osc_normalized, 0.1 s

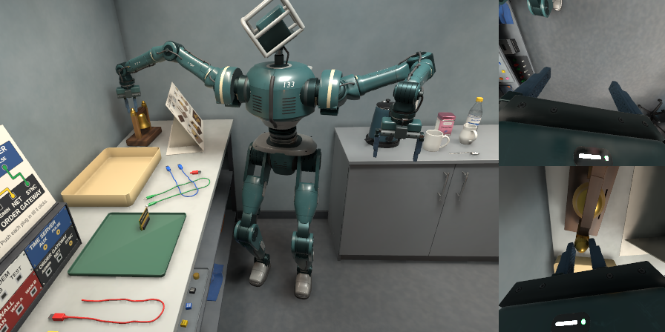R -10 -793 197, 1 -2 -100, -55 83 -2, 26. L 295 454 237, 0 0 -100, 0 100 0, 110. Base. Camera 1346 329 750, -82 -30 -49, -32 95 -4

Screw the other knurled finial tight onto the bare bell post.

[0.000, 0.000, 0.000, 0.002, -0.005, -0.240, 0.61, 0.000, 0.000, 0.000, 0.000, 0.000, 0.000, -1.00, 0.000, 0.000, 0.000]
